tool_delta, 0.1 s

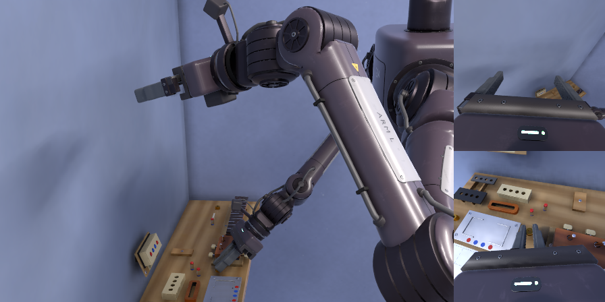R -42 712 1223, -73 67 -16, -22 0 98, 13. L -92 163 831, -71 29 64, 66 -5 75, 110. Base. Camera 1592, -1 31 95, 100 3 0

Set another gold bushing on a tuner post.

R512514478500500500487 L500500500500500500500 B500500500
